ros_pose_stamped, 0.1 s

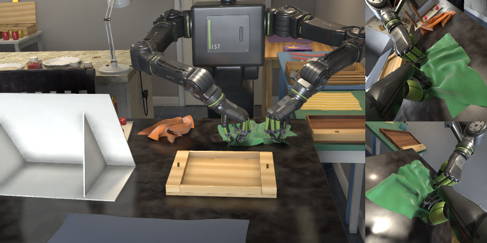R 522 39 926, 0 1 -100, -14 99 1, 9, tips 15 32 125, 24 55 126, 6 57 125, -10 41 66, -22 39 59. L 506 169 926, 1 1 -100, -31 95 0, 5, tips 15 -36 125, 24 -56 126, 6 -56 126, -10 -40 66, -21 -40 59. Base. Camera 1840 70 1482, -93 -14 -35, -13 99 -4
right_pose: {position: {x: 0.5221, y: 0.0390, z: 0.9257}, orientation: {x: -0.072, y: 0.997, z: 0.006, w: 0.002}}
right_gripper: {position: 0.0089}
right_thumb: {thumb_x: 0.0148, thumb_y: 0.0320, thumb_z: 0.1250}
right_index: {index_x: 0.0238, index_y: 0.0547, index_z: 0.1258}
right_middle: {middle_x: 0.0060, middle_y: 0.0572, middle_z: 0.1251}
right_ring: {ring_x: -0.0100, ring_y: 0.0407, ring_z: 0.0662}
right_little: {little_x: -0.0216, little_y: 0.0388, little_z: 0.0593}
left_pose: {position: {x: 0.5060, y: 0.1690, z: 0.9257}, orientation: {x: -0.159, y: 0.987, z: 0.002, w: 0.007}}
left_gripper: {position: 0.0049}
left_thumb: {thumb_x: 0.0147, thumb_y: -0.0359, thumb_z: 0.1250}
left_index: {index_x: 0.0238, index_y: -0.0557, index_z: 0.1261}
left_middle: {middle_x: 0.0064, middle_y: -0.0559, middle_z: 0.1256}
left_ring: {ring_x: -0.0098, ring_y: -0.0398, ring_z: 0.0661}
left_little: {little_x: -0.0211, little_y: -0.0395, little_z: 0.0593}
base: {forward: 0.0000, left: 0.0000, turn_left: 0.000}

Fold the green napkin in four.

right_pose: {position: {x: 0.5212, y: 0.0374, z: 0.9194}, orientation: {x: -0.072, y: 0.997, z: 0.005, w: -0.001}}
right_gripper: {position: 0.0000}
right_thumb: {thumb_x: 0.0148, thumb_y: 0.0388, thumb_z: 0.1240}
right_index: {index_x: 0.0238, index_y: 0.0488, index_z: 0.1249}
right_middle: {middle_x: 0.0060, middle_y: 0.0523, middle_z: 0.1252}
right_ring: {ring_x: -0.0101, ring_y: 0.0407, ring_z: 0.0663}
right_little: {little_x: -0.0212, little_y: 0.0393, little_z: 0.0589}
left_pose: {position: {x: 0.5052, y: 0.1703, z: 0.9211}, orientation: {x: -0.159, y: 0.987, z: 0.005, w: 0.005}}
left_gripper: {position: 0.0000}
left_thumb: {thumb_x: 0.0147, thumb_y: -0.0424, thumb_z: 0.1245}
left_index: {index_x: 0.0238, index_y: -0.0488, index_z: 0.1251}
left_middle: {middle_x: 0.0064, middle_y: -0.0499, middle_z: 0.1251}
left_ring: {ring_x: -0.0099, ring_y: -0.0399, ring_z: 0.0655}
left_little: {little_x: -0.0209, little_y: -0.0395, little_z: 0.0593}
base: {forward: 0.0000, left: 0.0001, turn_left: 0.000}
